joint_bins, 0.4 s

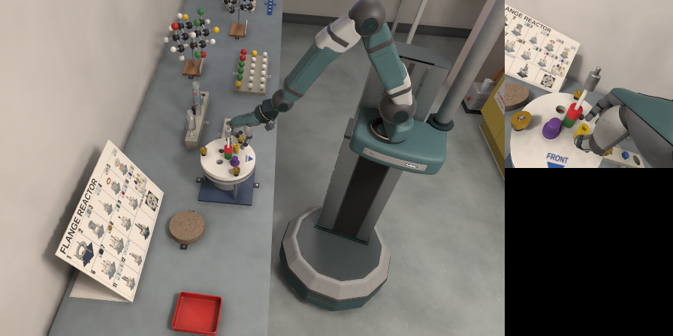R joints 71 25 128 -18 22, 252 -481 191, 26 -8 -96, 3 -100 9, 19, tips 15 24 124, 15 71 125, 6 44 74. Torso joints 700. Base. Camera 1177 -126 1173, -64 -20 -74, -36 93 5

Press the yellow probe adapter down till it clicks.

128 137 127 120 128 50 128 128 128 128 128 128 128 128 128 128 128 128 128
